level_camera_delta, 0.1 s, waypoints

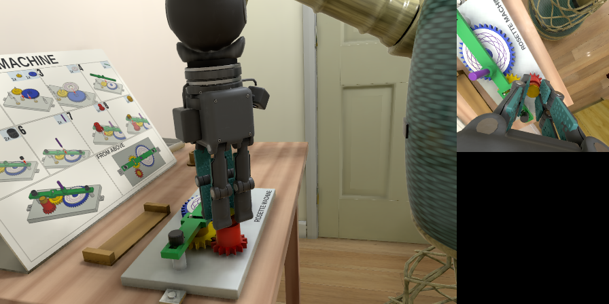R -19 193 408, 0 100 0, 46 -1 -89, 21. Camera 268, -2 29 96, 100 8 0

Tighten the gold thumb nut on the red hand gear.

R500500500501546500494
